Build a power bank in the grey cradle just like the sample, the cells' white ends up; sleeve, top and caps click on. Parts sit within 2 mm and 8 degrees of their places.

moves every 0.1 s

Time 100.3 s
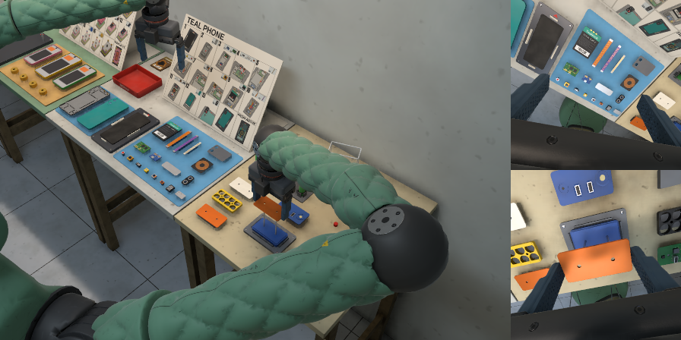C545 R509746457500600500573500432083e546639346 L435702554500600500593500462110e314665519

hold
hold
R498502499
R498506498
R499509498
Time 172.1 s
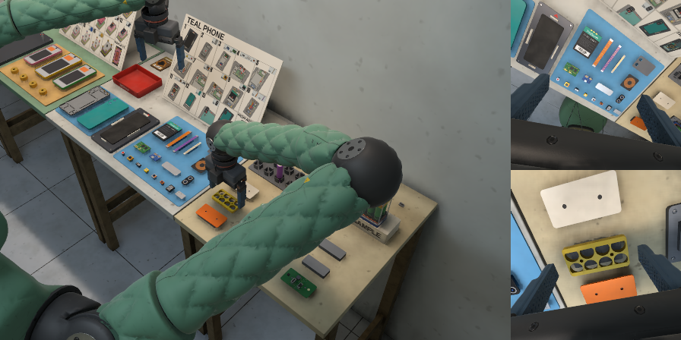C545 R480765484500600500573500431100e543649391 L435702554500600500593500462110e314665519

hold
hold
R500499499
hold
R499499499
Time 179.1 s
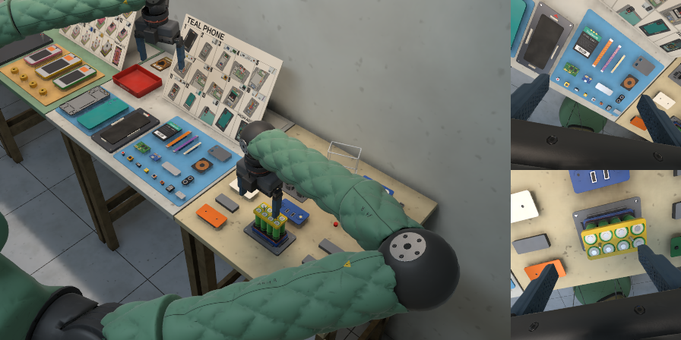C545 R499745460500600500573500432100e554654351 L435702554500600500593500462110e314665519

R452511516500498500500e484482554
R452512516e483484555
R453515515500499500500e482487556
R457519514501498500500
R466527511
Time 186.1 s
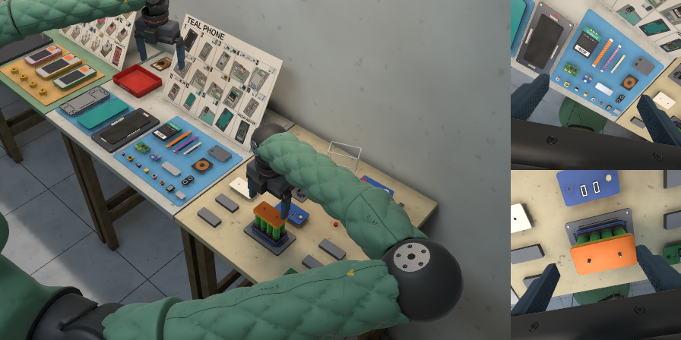C545 R507746460500600500573500432096e555658346 L435702554500600500593500462110e314665519

R480493541e486479555
R478501546e485484561
R478505547e483488562
R478506547e482491562
R480513543
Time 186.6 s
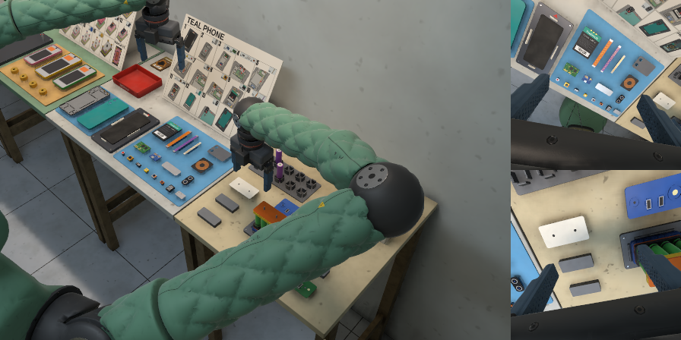C545 R496748486500600499573499431100e547648375 L435702554500600500593500462110e314665519

R482523538
R487533527
R491538517
R496530506
R499519501
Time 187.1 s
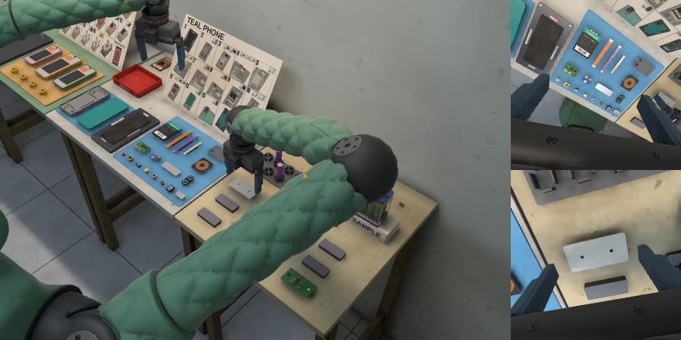C545 R491765497500600499573500431100e542651395 L435702554500600500593500462110e314665519

R500508499
hold
hold
R499498499
R499499499
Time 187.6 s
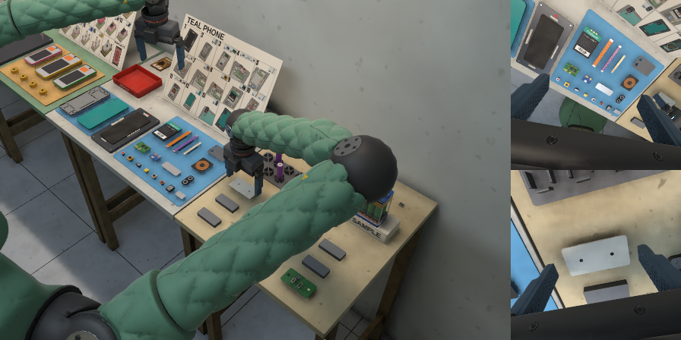C545 R491766497500600500573500432100e542652396 L435702554500600500593500462110e314665519

R499502499
R499505499
R499507499e501511509
R499506499
R499503499
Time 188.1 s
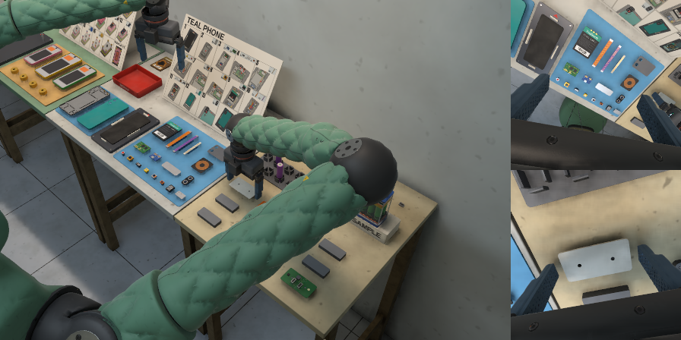C545 R492770496500600500573500432100e543654397 L435702554500600500593500462110e314665519

hold
hold
R499499499500500500476
hold
hold
R499498500
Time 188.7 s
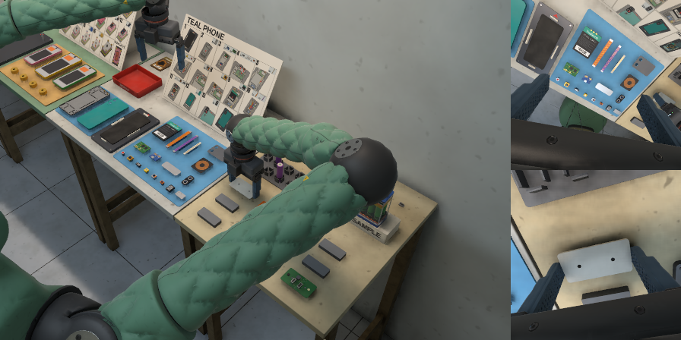C545 R491770496500600500573500432084e543654397 L435702554500600500593500462110e314665519

hold
hold
hold
R499498499500500500504
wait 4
R499492499
R499483499
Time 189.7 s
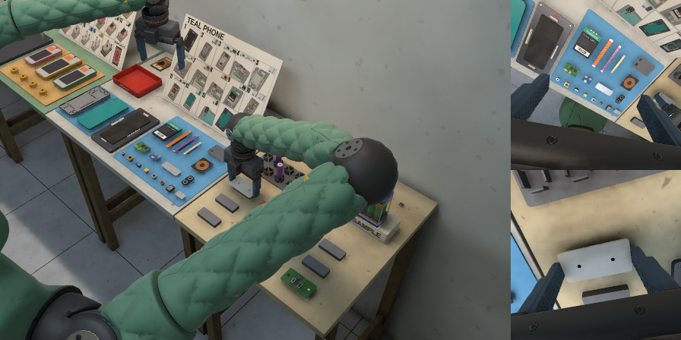C545 R492768496500600500573500431083e543654396 L435702554500600500593500462110e314665519

R500470497
R502459492
R506457482
R511461472e510495467
R516471462e515502459
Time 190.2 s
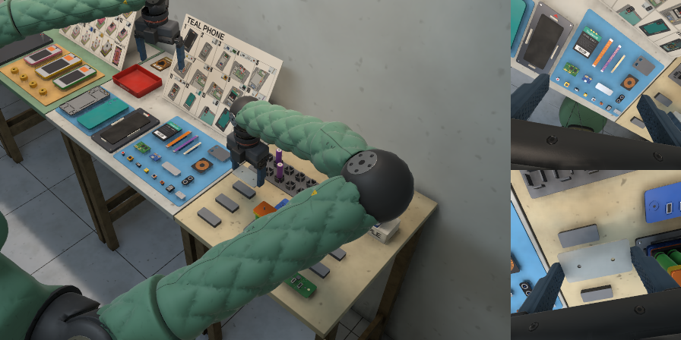C545 R495749487500600500573501432083e545648382 L435702554500600500593500462110e314665519

R519482455e517508456
R520490453e517513455
R520494453e516516454
R519496455e514518456
R517496459e513521459
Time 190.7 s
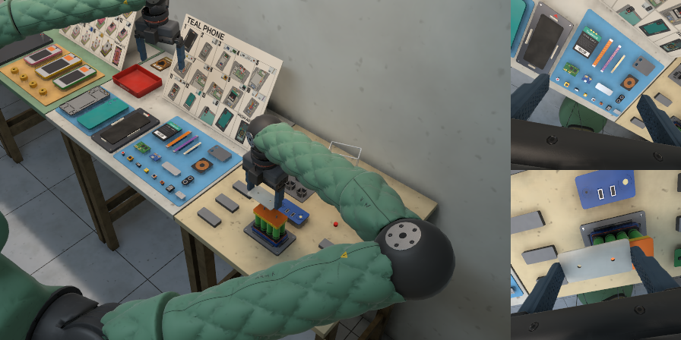C545 R506745463499600501573501432083e554655353 L435702554500600500593500462110e314665519

R512499471500500499500e508516474
R506503483e504510489
R502503493
hold
hold
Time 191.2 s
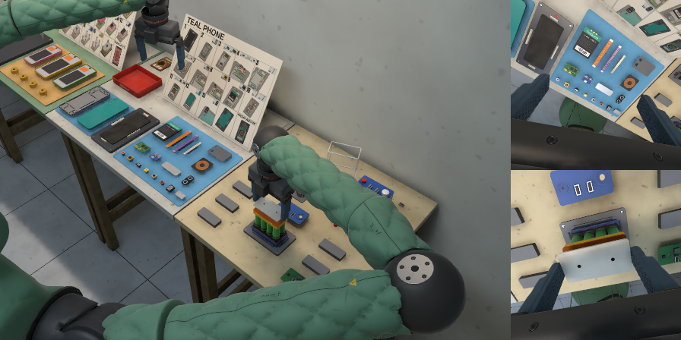C545 R509746456500600500573500432083e556660343 L435702554500600500593500462110e314666519

hold
R499502498
R499506498
R499508499
R499507500
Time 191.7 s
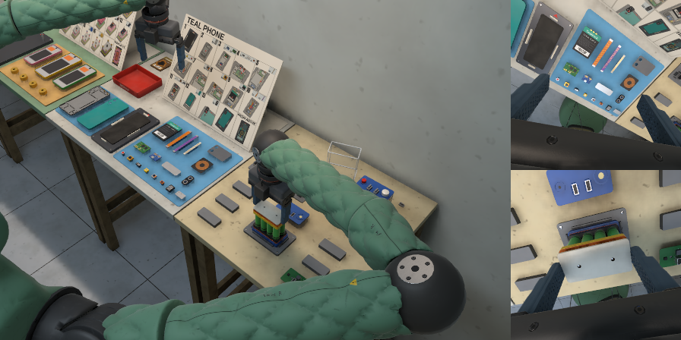C545 R509749456500600500573500432083e557661343 L435702554500600500593500462110e314665519

R499504500
hold
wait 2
R499498499500500500513
hold
hold
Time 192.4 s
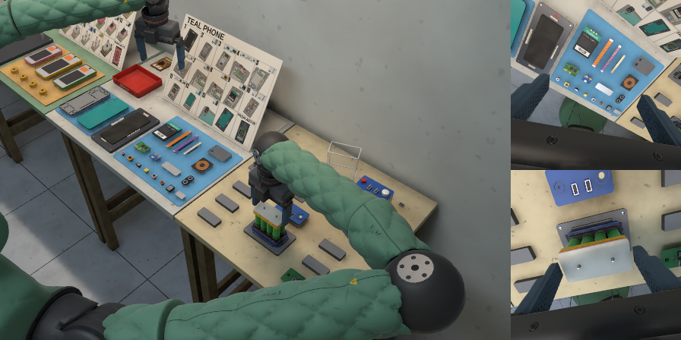C545 R509750456500600500573500432096e557661343 L435702554500600500593500462110e314665519

hold
hold
hold
R499492499
R500485496
R505483484
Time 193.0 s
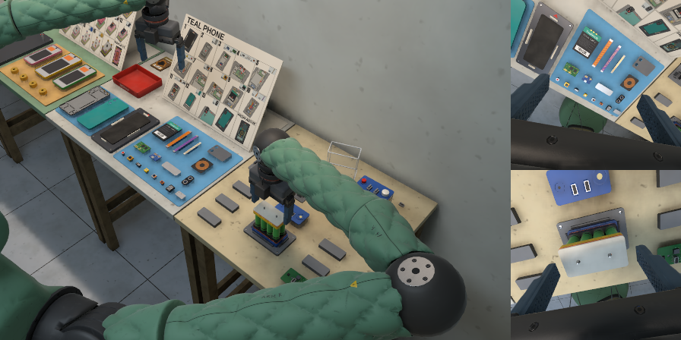C545 R509746455500600500573500432096e557661342 L435702554500600500593500462110e314665519

R511485471500501500504
R516492460e509535457
R519500455e509549454
R519505455e507558454
R517507457e504565457
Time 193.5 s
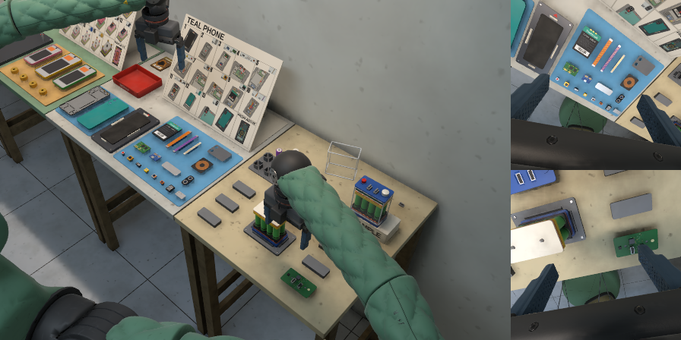C545 R519746433500600501572501431100e560684316 L435702554500600500593500462110e314665519

R515511461e501571462
R514518465
R512526470
R508533479
R504535487e494524488
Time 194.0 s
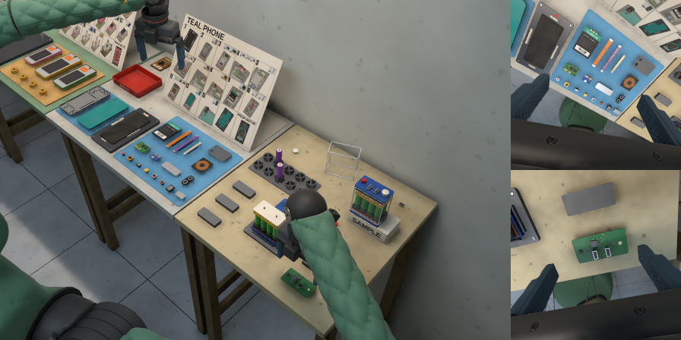C545 R525759418499600501572501431100e557724299 L435702554500600500593500462110e314665519

R501527493e497503494
R499515497
R499505499
hold
hold
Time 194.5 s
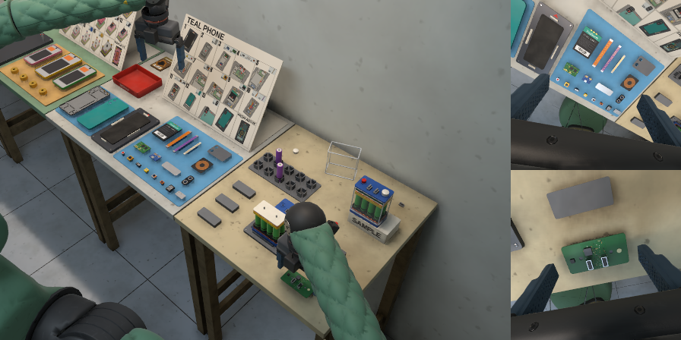C545 R525766417500600500572500431100e556728296 L435702554500600500593500462110e314666519

hold
R499502500500499500500
R499507500
R500509499
R500508499
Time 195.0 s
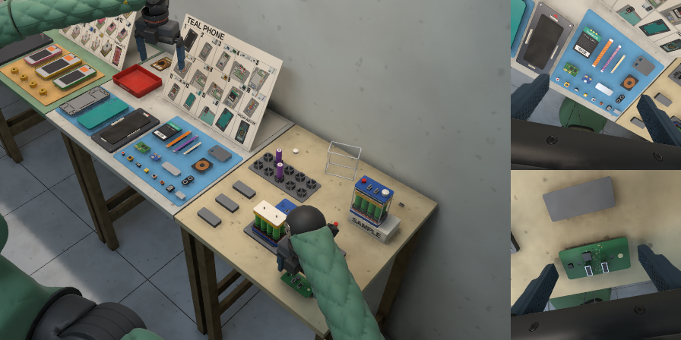C545 R526769417500600500573500432100e555728295 L435702554500600500593500462110e314666519

R499504499
hold
hold
R499498500500500499476
hold
hold
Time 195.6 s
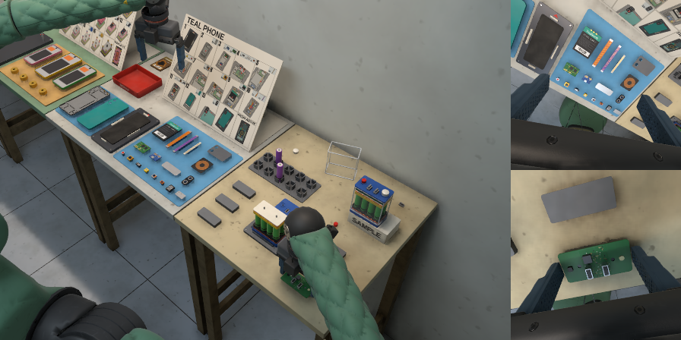C545 R525770417500600500573500432083e555728295 L435702554500600500593500462110e314666519

hold
hold
hold
R499492499500500500504
R498483499
R497471502
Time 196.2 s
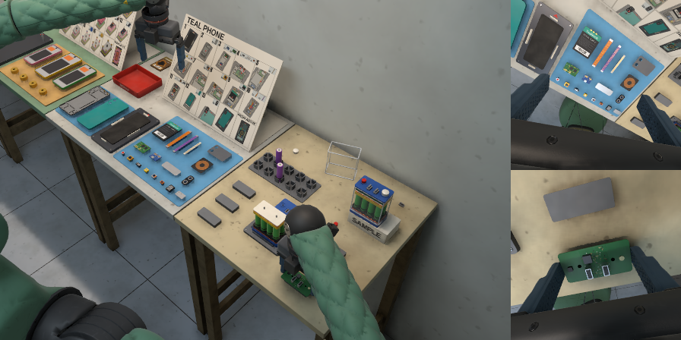C545 R525767417500600500573500432083e556728296 L435702554500600500593500462110e314666519

R496461506
R492457516
R487460525
R484471532
R483483535e503424544
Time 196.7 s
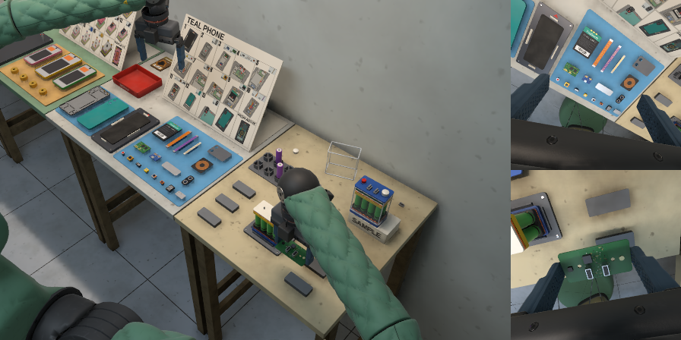C545 R521748428501600500573499432083e560699308 L435702554500600500593500462110e314666519

R481489540
R480493544
R480495543
R480495542
R484498533
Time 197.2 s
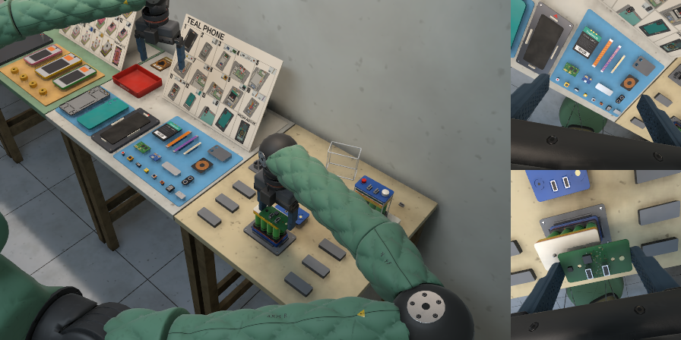C545 R511745450501600499573499431083e558665336 L435702554500600500593500462110e314665519

R489502520e497488531
R495503508e500499518
hold
hold
hold
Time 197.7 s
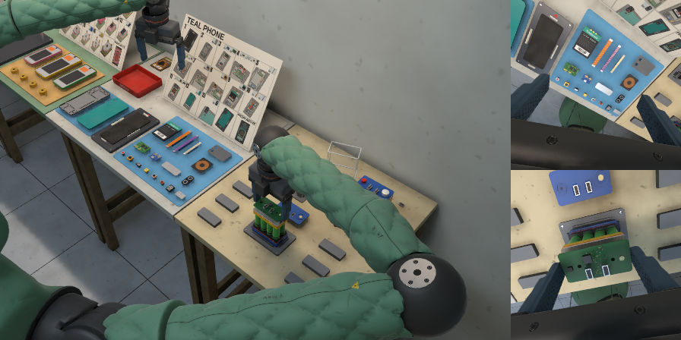C545 R509746456500600500573500432083e557662343 L435702554500600500593500462110e314665519

R498499500
R499502500
R499505499
R499506499
R499505499
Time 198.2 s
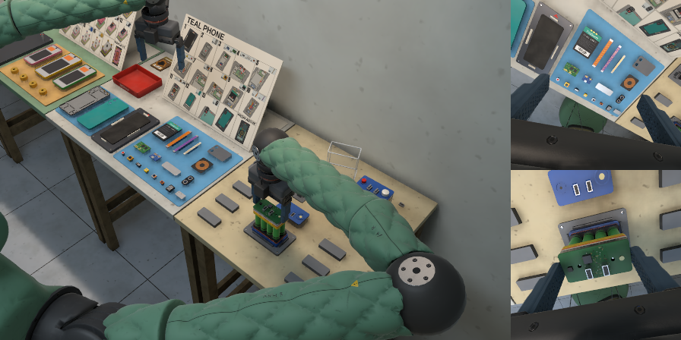C545 R509748456500600500573500432083e557662343 L435702554500600500593500462110e314665519

R499502499
hold
hold
R499498499500500500513
hold
hold
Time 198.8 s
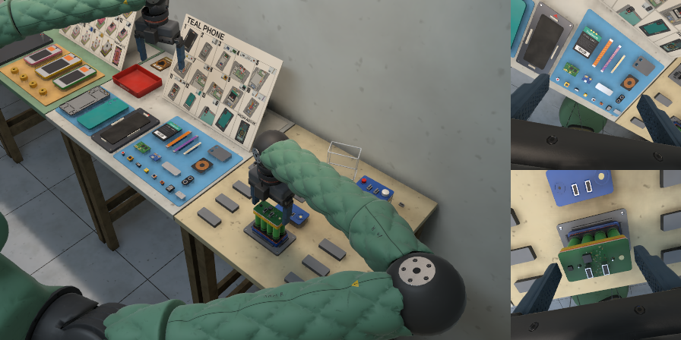C545 R509749456500600500573500432096e557663343 L435702554500600500593500462110e314665519

hold
hold
hold
R499491500
R500484501
R509481510500498500500
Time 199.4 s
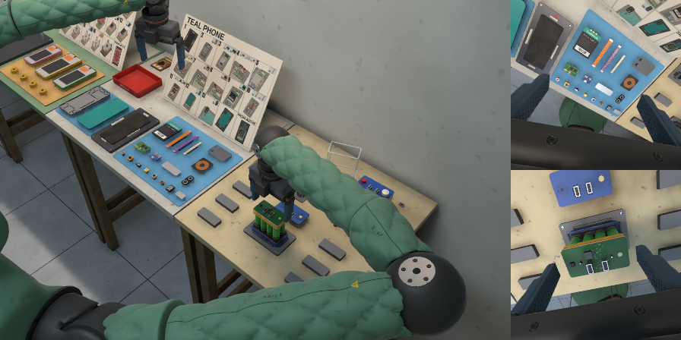C545 R510745457500600500573500432096e557662343 L435702554500600500593500462110e314665519

R519484522500496500510
R528492532500494500500e497495527
R533499538500493500500e497496533
R536501541500493500500e497498537
R536500542501493499500e496499539
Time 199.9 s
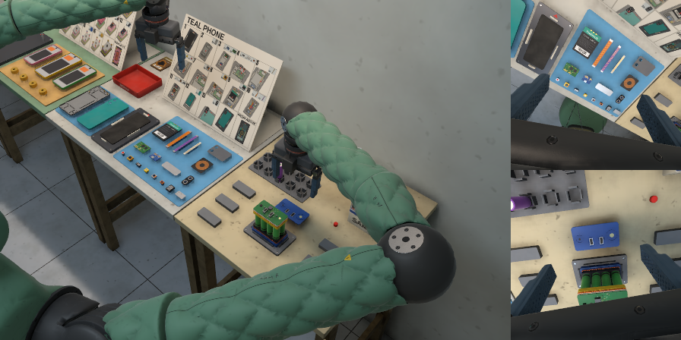C545 R527743476499600499581500441106e556659354 L435702554500600500593500462110e314665519

R536501541501492499500e496501540
R537501541501492499500e495502542
R536501541500492499500e494503543
R537501541500492499500
R536501541501493500500
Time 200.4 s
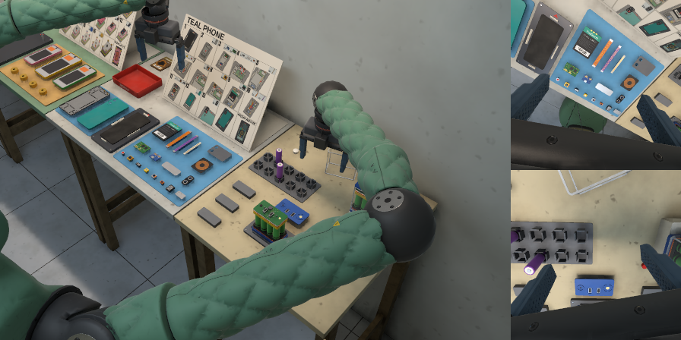C545 R548745498500600499589500453106e553659372 L435702554500600500593500462110e314665519

R535501540501493500500
R535501539501493499500
R531500536501493499500
R522502526501495499500
R511504513
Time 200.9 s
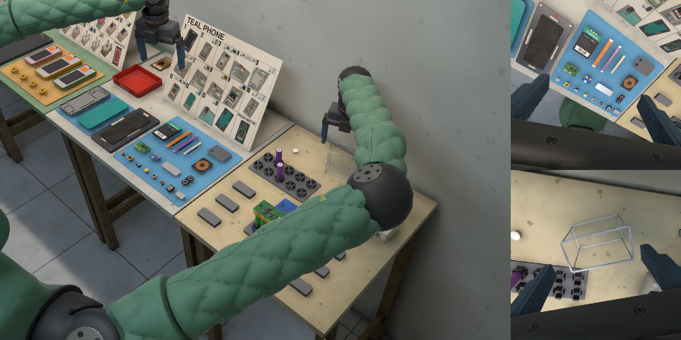C545 R564747516499600500593501463106e550663390 L435702554500600500593500462110e314665519

R504502504501499499500
R500499500
hold
hold
R499504499
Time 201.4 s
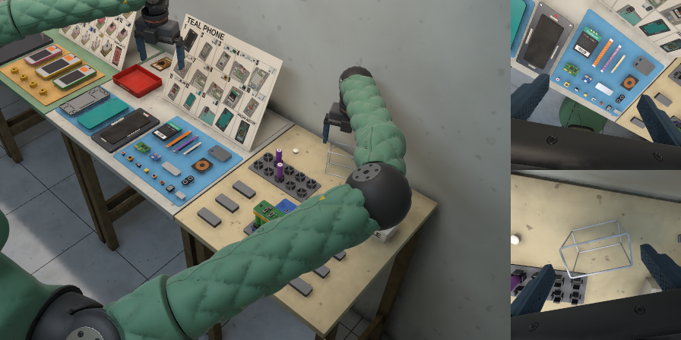C545 R564748516500600501593500464106e550664392 L435702554500600500593500462110e313665519

R499511499
R500513498
R499511498
R499506499
hold
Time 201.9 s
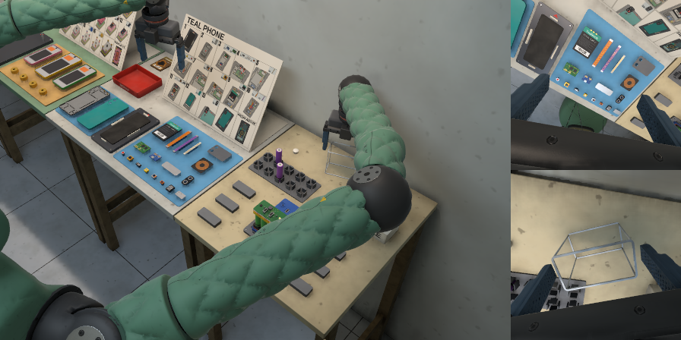C545 R565754516500600500593500464106e550666392 L435702554500600500593500462110e314665519

hold
R498498499499499500476
hold
R499498499500500500500
hold
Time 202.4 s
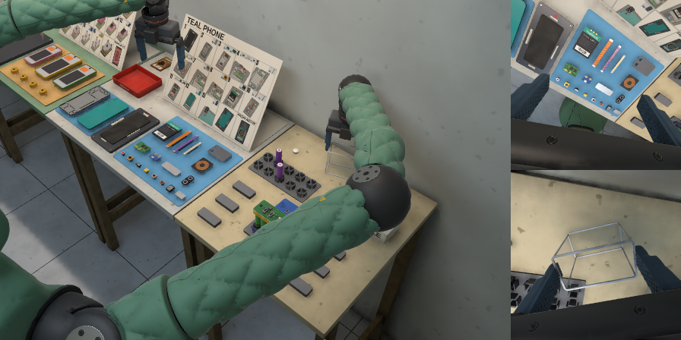C545 R565754516500600500593500464089e550666393 L435702554500600500593500462110e314665519

hold
hold
R496491497
R493484493500501499504
R483480481500504499500e502496489
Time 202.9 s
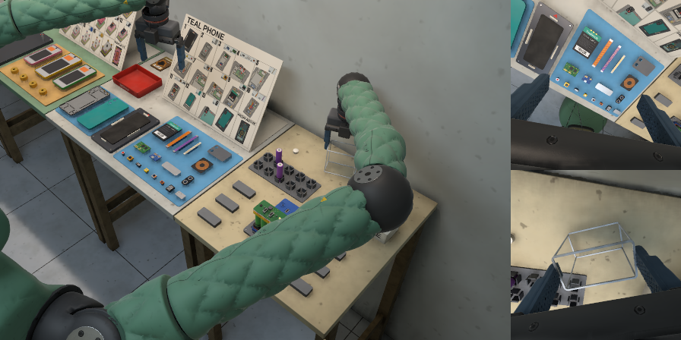C545 R563751514501600500593499463089e550664391 L435702554500600500593500462110e314665519

R471478469500506500500
R465478461500507501500
R464477460500507501500
R463478459499507500500
R462478459499507500500
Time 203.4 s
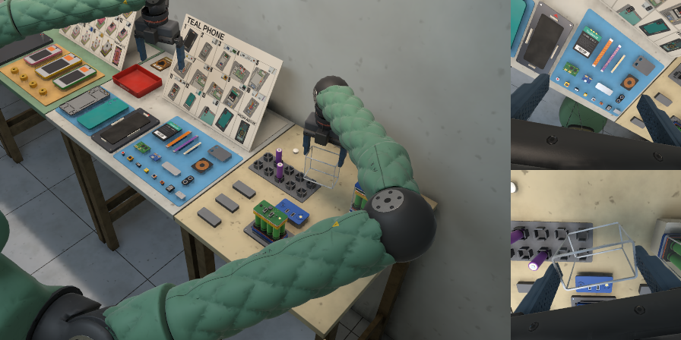C545 R544740494501600500588500452089e553658371 L435702554500600500593500462110e314665519

R462478460499508501500e503495473
R462478459499508501500e503497473
R464479459499507500500e502497475
R464478460500507500500
R462477459499508501500
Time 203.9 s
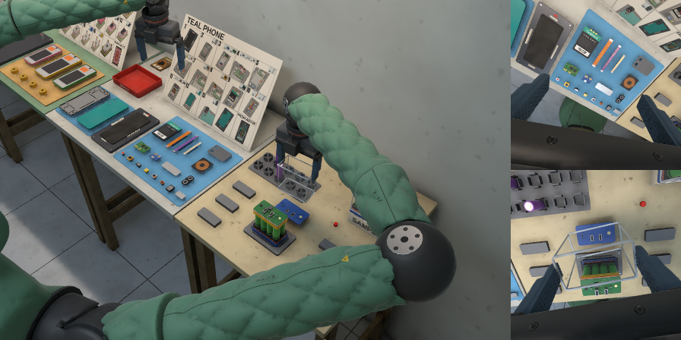C545 R524729473501600501580500440089e554655352 L435702554500600500593500462110e314665519

R462479459499508501500
R464483461499507500500e501501480
R468488465500506500500
R479499477499504501500
R490509490
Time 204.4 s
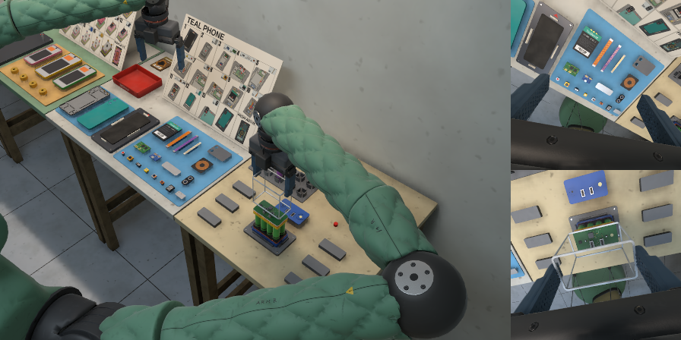C545 R509725456500600500573500432089e554656339 L435702554500600500593500462110e314665519

R496509498
hold
hold
hold
hold
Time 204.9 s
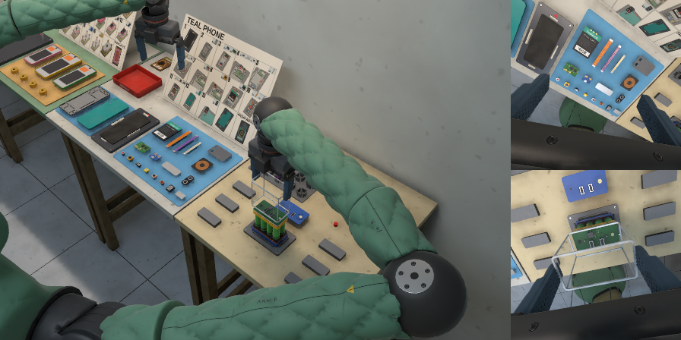C545 R509727456500600499573500432089e554656339 L435702554500600500593500462110e314665519

hold
R499503499
R499508499
R499510499
R499509499
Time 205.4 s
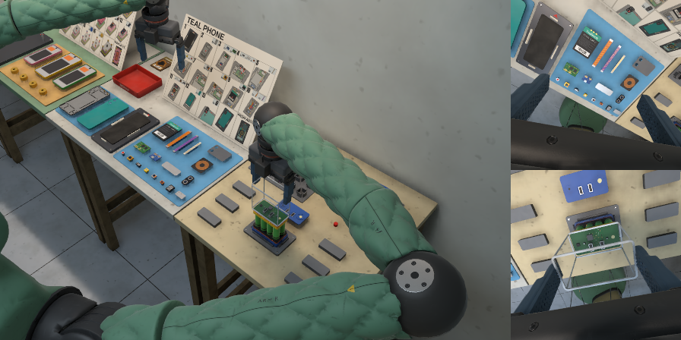C545 R509730456500600499573500432089e555657340 L435702554500600500593500462110e314665519

R499507499
R498505499
R498502500
R499500500
hold
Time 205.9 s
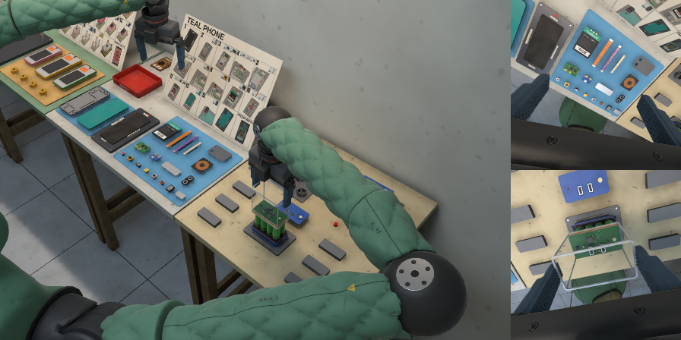C545 R509733456500600499573500432089e555657340 L435702554500600500593500462110e314665519

R499498499
R499499499
R498505499
R498514499
R499525500e504509513
R499532499
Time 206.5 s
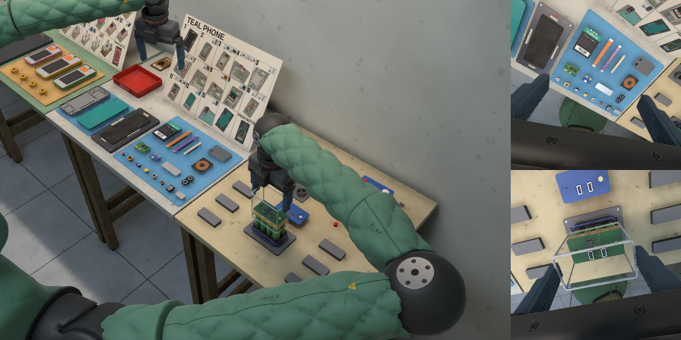C545 R509740456500600499573500432089e556659342 L435702554500600500593500462110e314665519

R499528499
R499518499
R498510499
R498507499
R499508499
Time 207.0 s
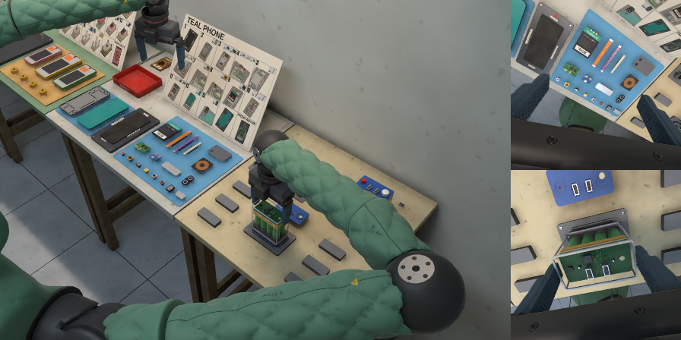C545 R509750456500600500573500432089e557662344 L435702554500600500593500462110e314665519

R499510499500500500500
R499511499
R499509499
R499504499
R499499499
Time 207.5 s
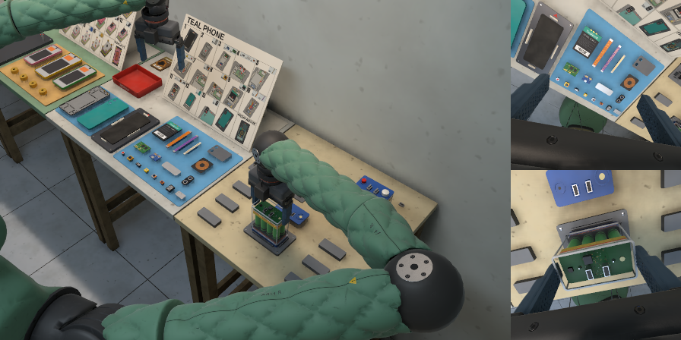C545 R509750456500600500573500432089e557662344 L435702554500600500593500462110e314666519

R499497498
R499496498
hold
R498496499
hold
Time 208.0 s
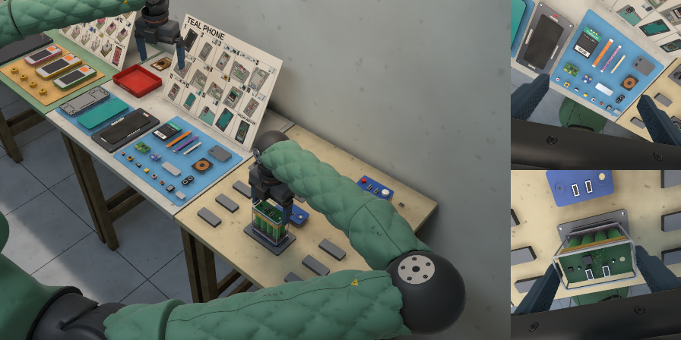C545 R509750456500600500573500432089e557662344 L435702554500600500593500462110e314665519

hold
R499497499
R499498499500500500515
hold
hold
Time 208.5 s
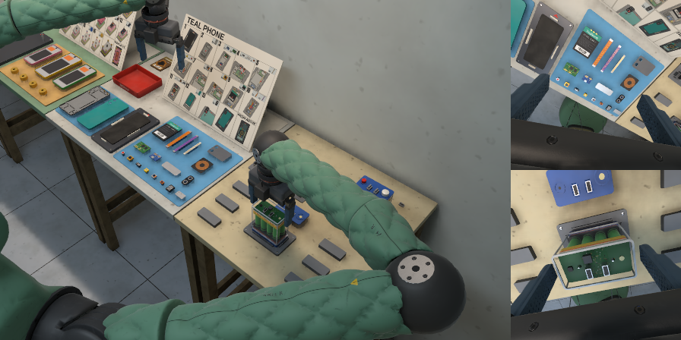C545 R509750456500600500573500432104e557662343 L435702554500600500593500462110e314665519

R499499499
hold
hold
hold
R498493499
R500486501e500499505
